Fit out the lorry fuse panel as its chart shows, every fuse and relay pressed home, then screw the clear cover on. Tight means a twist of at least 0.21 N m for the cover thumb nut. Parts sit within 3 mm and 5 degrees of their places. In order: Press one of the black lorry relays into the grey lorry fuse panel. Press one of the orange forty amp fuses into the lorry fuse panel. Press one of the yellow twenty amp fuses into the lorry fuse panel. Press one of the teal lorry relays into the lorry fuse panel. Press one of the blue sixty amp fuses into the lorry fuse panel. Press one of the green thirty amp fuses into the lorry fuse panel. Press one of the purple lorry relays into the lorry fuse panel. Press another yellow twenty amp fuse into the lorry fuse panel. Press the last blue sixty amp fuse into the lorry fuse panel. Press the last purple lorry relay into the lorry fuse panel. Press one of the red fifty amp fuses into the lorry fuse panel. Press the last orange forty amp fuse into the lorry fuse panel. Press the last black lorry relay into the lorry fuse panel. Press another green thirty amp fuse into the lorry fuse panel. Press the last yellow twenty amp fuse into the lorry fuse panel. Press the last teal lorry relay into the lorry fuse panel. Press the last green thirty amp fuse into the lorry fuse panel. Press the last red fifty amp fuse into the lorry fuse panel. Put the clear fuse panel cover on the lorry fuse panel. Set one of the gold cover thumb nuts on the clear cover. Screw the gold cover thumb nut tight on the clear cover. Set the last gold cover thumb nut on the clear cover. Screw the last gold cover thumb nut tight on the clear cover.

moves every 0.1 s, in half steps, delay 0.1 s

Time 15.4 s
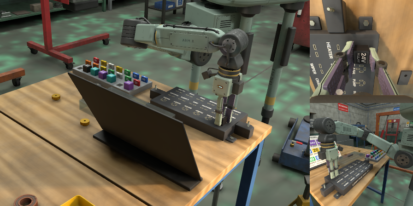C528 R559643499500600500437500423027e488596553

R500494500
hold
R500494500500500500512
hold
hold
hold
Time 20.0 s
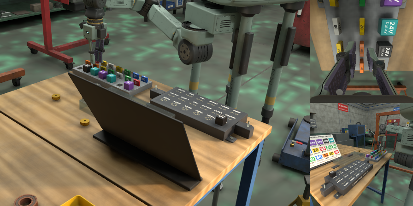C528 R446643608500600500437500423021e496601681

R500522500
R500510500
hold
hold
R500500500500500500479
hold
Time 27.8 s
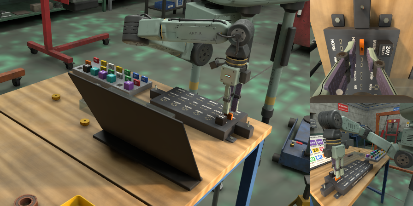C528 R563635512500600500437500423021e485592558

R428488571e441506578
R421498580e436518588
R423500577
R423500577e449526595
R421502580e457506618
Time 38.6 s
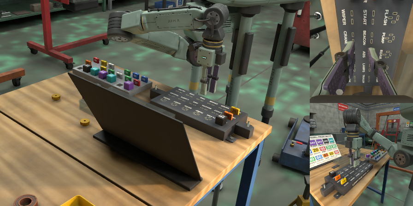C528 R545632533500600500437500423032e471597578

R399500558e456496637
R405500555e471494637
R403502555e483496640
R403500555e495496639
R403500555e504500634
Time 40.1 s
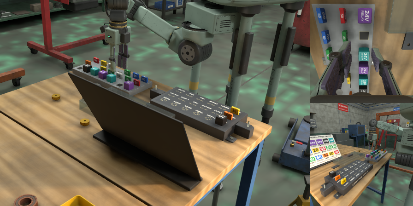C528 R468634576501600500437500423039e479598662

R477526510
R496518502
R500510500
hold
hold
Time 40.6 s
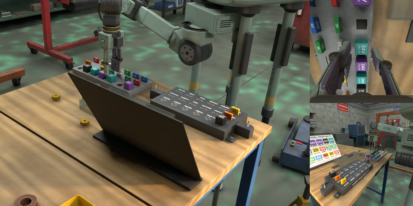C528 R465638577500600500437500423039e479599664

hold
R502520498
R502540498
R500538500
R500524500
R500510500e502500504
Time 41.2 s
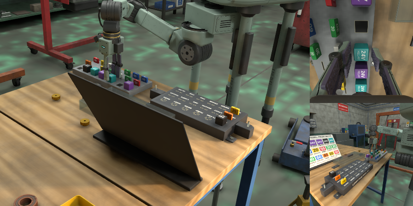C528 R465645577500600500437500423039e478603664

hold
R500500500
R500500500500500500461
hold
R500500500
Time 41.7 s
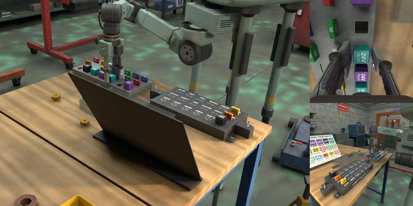C528 R465646577500600500437500423036e479603664

hold
hold
hold
hold
hold
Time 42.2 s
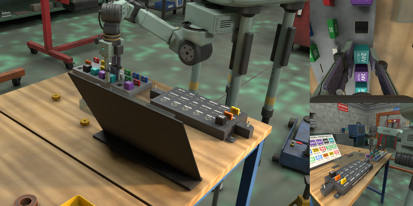C528 R465646577500600500437500423027e479603664

R500498500
R500486500
R502470498
R509444491
R522428482e502456478
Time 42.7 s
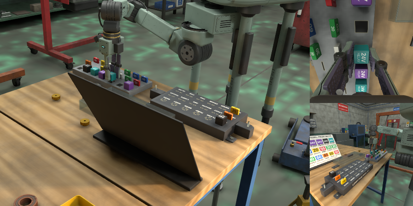C528 R465641577500600500436500423027e479600663

R545434462500500500500e499446466
R565454446e494450454
R578476435e489456445
R580494432e482466439
R582500430e467490427
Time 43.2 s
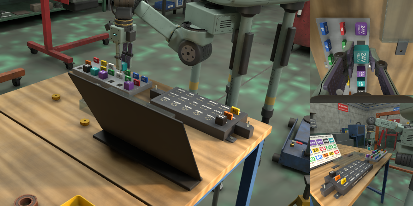C528 R481629564499600500436500423027e477587650

R582500430e464498417
R580502432e465502409
R584500430e462510397
R580500432e472508394
R580500432e484504391
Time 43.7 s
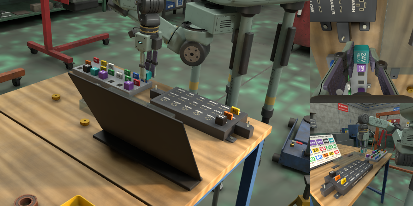C528 R503628545499600500437500423027e468587623

R582500430e493500386
R580502432e499504386
R582500432e509504383
R580500432e520498392
R580500432e526508391
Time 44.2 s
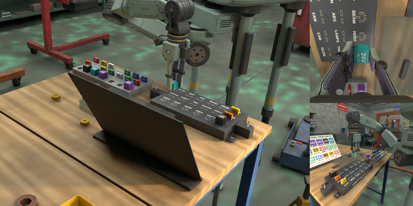C528 R526629527499600501436500423027e470587592

R580502432e534506394
R580506432e541500404
R575512437e540518406
R558528450e529530425
R535544469
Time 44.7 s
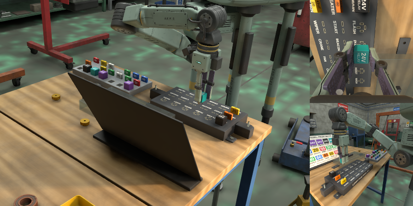C528 R547631510499600501437500423027e481590565

R519540484498498498500
R506526495
R498512500
hold
hold
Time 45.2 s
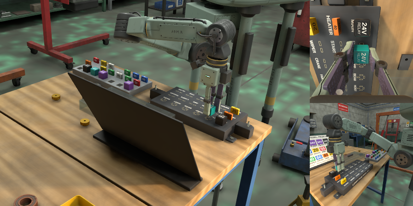C528 R551638507500600500437500422027e481594563

R500500500
hold
R500504498
R502510498
R502518500
R500526500
R500534500
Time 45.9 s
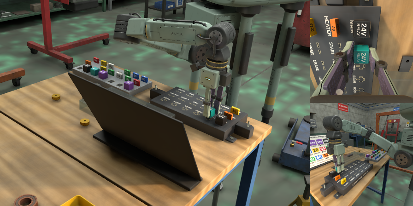C528 R551641507500600500437500422027e481595562

R500542498e492514501
R500540498
hold
hold
R500516498
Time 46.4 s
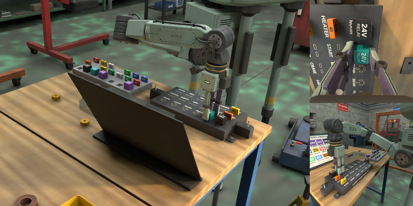C528 R551642507500600500437500422027e480595562

R500500498
R500496498
hold
hold
R502496498500500500512
hold
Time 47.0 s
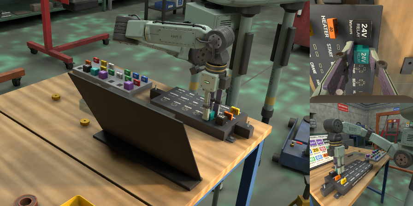C528 R551642507500600500437500422027e480595562

hold
hold
hold
hold
R498492500
R498480500
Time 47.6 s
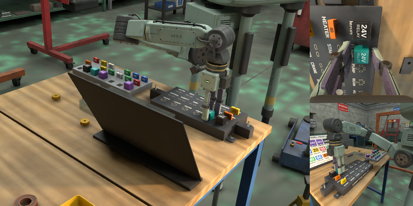C528 R551642506500600500437500422039e481595562

R491468513
R479458534
R461460556e471484557
R449476573e459494576
R441490582500502500482e454510585
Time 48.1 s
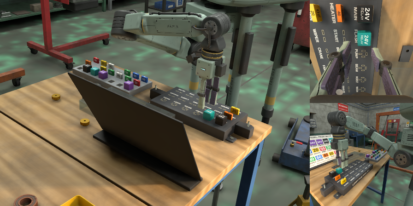C528 R545633515500600499437499422039e475592573

R438498586e454522589
R439500584502500500500e458524590
R439502584e465524596
R439502584e477504617
R440502586e486500626
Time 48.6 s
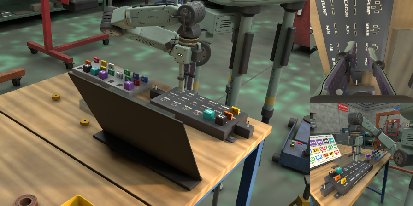C528 R528632538500600499437499422021e464597601

R442500586e498498629
R440500586e504508630
R438500586e519504639
R439502584e535496643
R439504584e549498640
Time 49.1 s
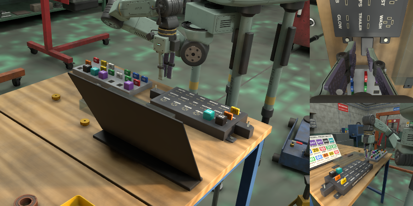C528 R511632560500600499437499423021e467598638

R441508584e565496635
R450516571e560504611
R461526556e556502585
R475530532e539500553
R489526515e518502522
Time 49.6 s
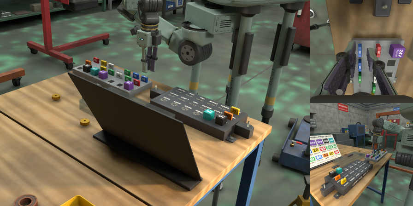C528 R498636579500600499437500423021e481599666

R498518502e505502506
hold
R500502500
hold
hold
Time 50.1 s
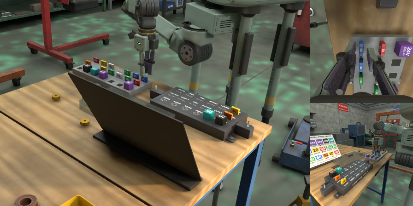C528 R497640580500600500437500423021e482600667

R500516500
R500532500
R500532500
R500520500
R500510500
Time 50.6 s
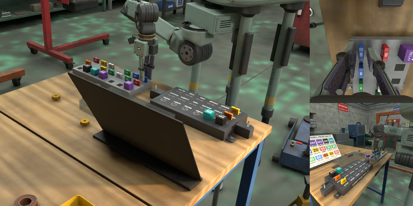C528 R497645580500600500437500423021e481602667

hold
hold
R500500500500502500479
hold
hold
hold
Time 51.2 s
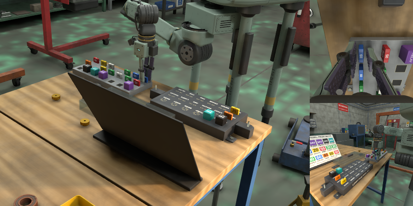C528 R497646580500600500436500423014e481603667

hold
hold
hold
hold
hold
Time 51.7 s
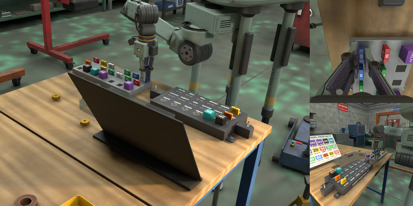C528 R497646580500600500436500423008e481603667

hold
R500498500
R500486500
R502468500
R509444491e503462484
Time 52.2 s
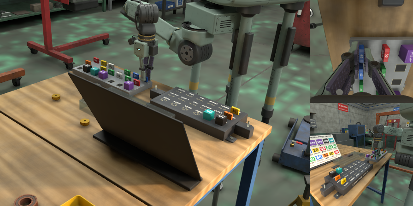C528 R497644580500600500436500423008e481602667

R520428476e499444468
R540434456e493430444
R558456436e485430423
R567478425e460458397
R573492421e442490371
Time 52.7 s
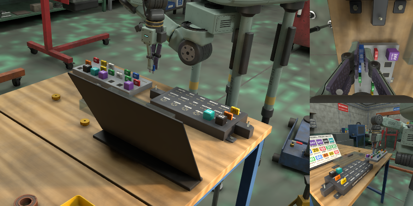C528 R507629569499600500436500423008e477586649

R573500421e440508355
R573502419e454510348
R573500419e474504350
R571502421498498500500e488510350
R573502421e503506355
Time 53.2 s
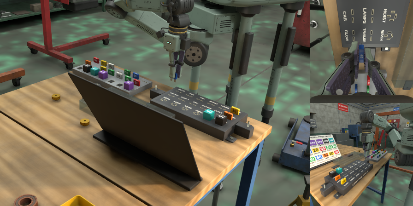C528 R527628548500600500436500423008e468586609

R573502421e518504366
R575500421e529500375
R573500421e535508380
R573504421e541514382
R567514425e545508403
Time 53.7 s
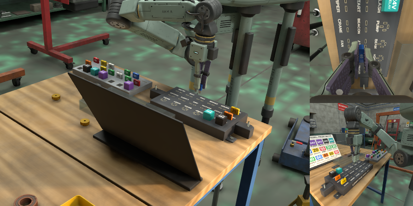C528 R547628527499600500437500423008e477588574

R551528441e536504434
R533540461e520510460
R516540478e506514479
R505530493e497512494
R500514500e496506500
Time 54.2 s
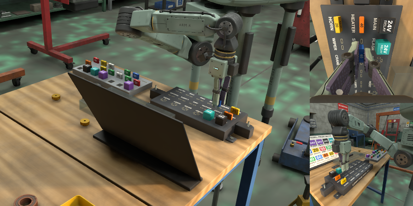C528 R558637515499600500437500423008e482590563

hold
hold
hold
R500506500
R500512500
R500520500
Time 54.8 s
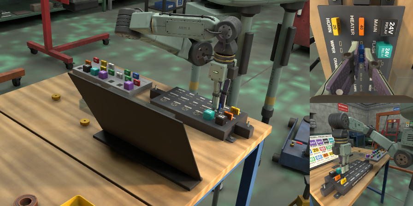C528 R558639516500600500437499423008e482590563

R500528500
R500534500
R500542500
R498540500
hold
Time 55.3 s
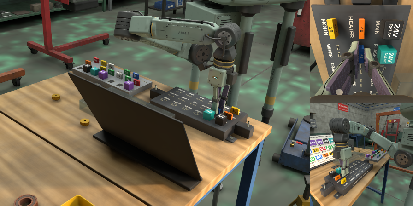C528 R558643516500600499437499423008e481592563

hold
R498516500e498502502
R498500500e502494504
R500496500
hold
hold
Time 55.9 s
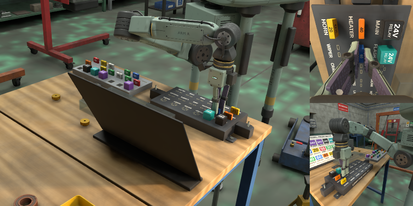C528 R558643515500600499437499423008e481592563

R500496500502500500513
hold
hold
hold
hold
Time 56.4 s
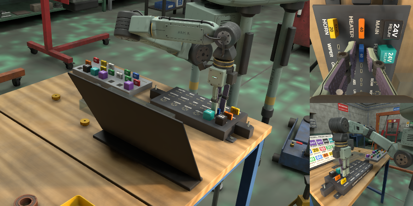C528 R558642515500600500437500423021e482592563

hold
R500492500
R500478500
R485464511
R463456532
R440462550e460496568
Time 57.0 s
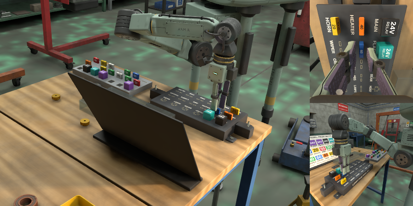C528 R556636517500600500437500423021e480590567

R424478563e450508587
R416492570e444524594
R414498572e449534597
R414502572e457532602
R414502572e469514623
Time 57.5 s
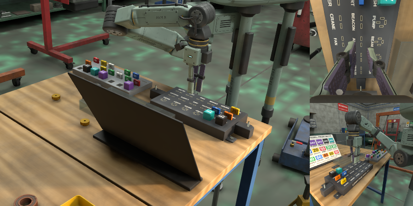C528 R535632535500600499437500423021e466596593

R414500572e480510630
R416500572e492506635
R416502570e505502638
R414502572e524490646
R414500572e535494637
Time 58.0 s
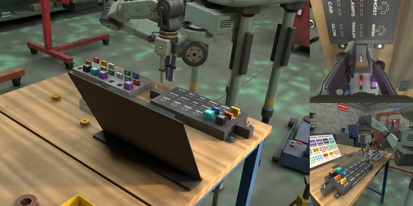C528 R511632554501600499437500423021e465597631

R414500572e544498627
R416502570e549500614
R418506568e551500600
R424514563500502502500e554498587
R440526550e540510563
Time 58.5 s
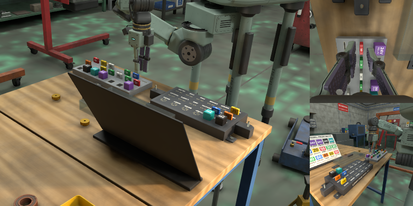C528 R488633573501600500437500423021e478598661

R461530532e519520534
R483528514e505516514
R496522502
hold
hold
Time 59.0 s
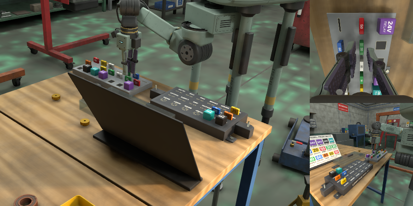C528 R481640579500600500436500423021e480602666

hold
R498516500
R498532500
R500532500
R500520498
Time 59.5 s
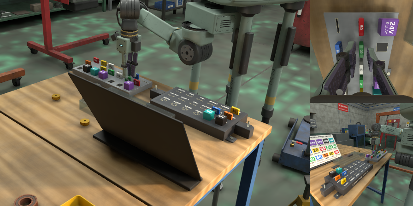C528 R481644579500600500436500423021e480605667

R500510500
hold
R500500500
R500500500500500500479
hold
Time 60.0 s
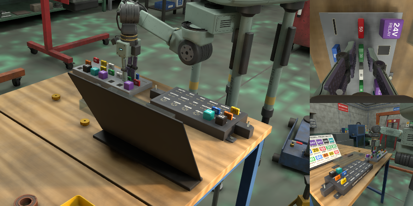C528 R481646578500600500436500423021e479605667

R500500500
hold
hold
hold
hold
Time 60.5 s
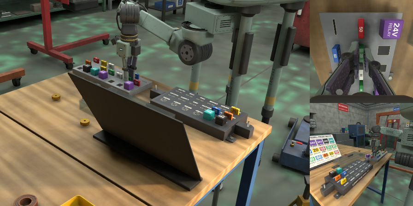C528 R481646578500600500436500423008e479605667

hold
R500498500
R500486500
R502468498e504480496
R511444493e505462487
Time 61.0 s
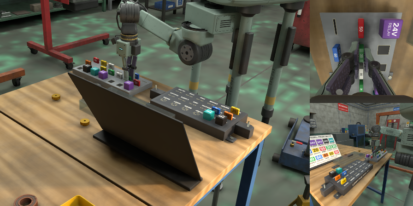C528 R481644578500600500436500423008e480603666

R525428484e502450476
R549436467e497444462
R572454453e493440448
R585478444e490442439
R587494442e475464428
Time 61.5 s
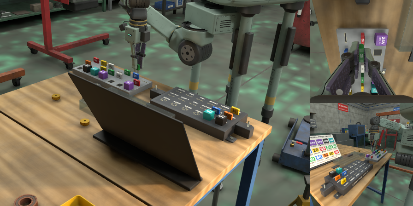C528 R493629570499600500436499423008e479588655

R589500442e464482411
R591502439e454498392
R591502441e452510374
R591502441e461512363
R591502439e477504362
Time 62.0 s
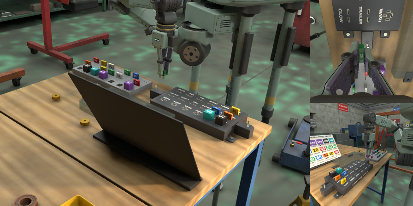C528 R518628555499600500436500423008e469586625

R589500440e489508356
R589500442e503508357
R591502439500498498500e515508360
R591502441e532496372
R589500442e541500380
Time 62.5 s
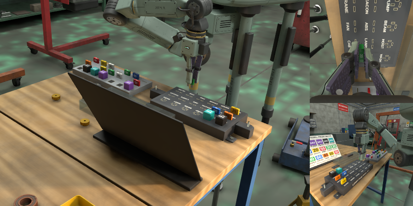C528 R542629539500600501437500423008e472586587

R589504442e548502385
R583514442e548516391
R564528456e539522418
R543542470
R521538484
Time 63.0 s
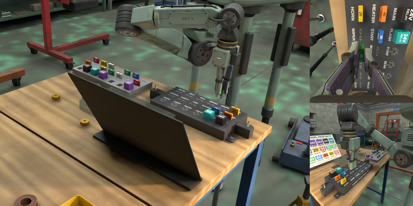C528 R564633526500600501437500423008e484589562

R506526495
R500514500
R498506500
hold
hold
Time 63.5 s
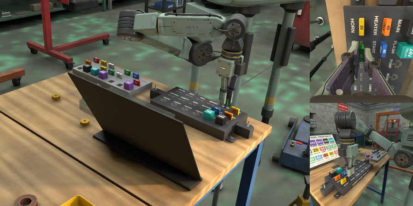C528 R565638524500600500437500423008e484591561

R498506500
R498512500
R500520500
R500526500
R500534500
R500540500
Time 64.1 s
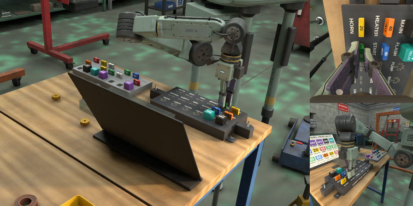C528 R565642524500600500437500423008e483593560

R500534500
hold
hold
R498516500
R498500500e499494506
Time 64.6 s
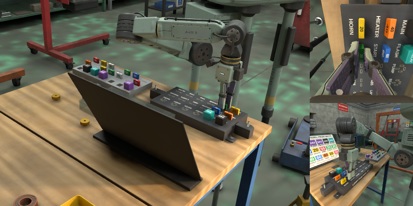C528 R565643524500600500437500423008e483593560

R498496500
hold
R500496500
hold
R500496500500500500513
hold
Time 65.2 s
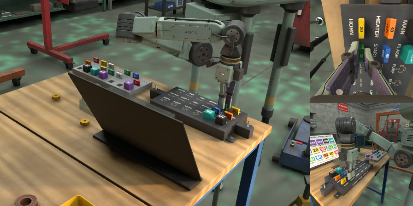C528 R565642524500600500437500423008e483593561

hold
hold
R500498500
R500488500
R496474502
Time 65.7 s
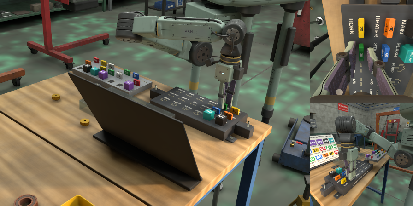C528 R565641524500600500437500423021e483592561

R477462512
R452454523
R427468533
R413484540500500502518
R408496545e445528583
